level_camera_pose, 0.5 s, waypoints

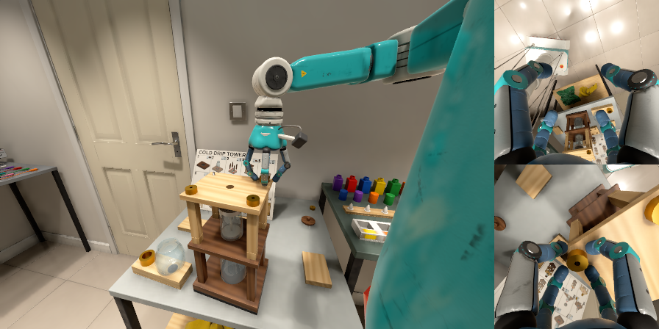R 45 167 370, -2 100 0, -99 -2 16, 34, tips 0 -23 123, 23 0 123, 0 24 123, -24 0 123. L -383 -43 -189, 0 100 0, -98 0 -18, 77, tips 0 45 123, 45 0 123, 0 -46 123, -46 0 123. Base. Head -50 20. Camera 485, 0 34 94, 100 0 0
R511542342498600500401498516034t500500500i500500500m500500500r500500500 L404489203500600500402500482077t500500500i500500500m500500500r500500500 B500500500 E500500

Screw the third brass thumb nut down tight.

R511542342499600500401499515025t500503500i496500500m500495500r506500499 Lt500501500m500499500 B501500500 E503501
